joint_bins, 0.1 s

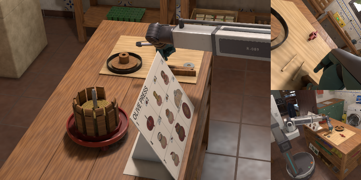R joints 16 82 153 -39 -82 76, 631 -283 65, -18 0 -98, 1 -100 0, 14, tips 15 25 122, 15 70 123, 6 36 86, -9 32 79, -18 32 70. Torso joints 712. Base. Camera 286 1400 1137, 23 -78 -58, -97 -25 -5

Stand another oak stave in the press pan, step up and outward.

128 126 131 128 129 129 39 128 128 128 128 128 128 128 128 128 128 128 128 128 128 128 128 128 128 128
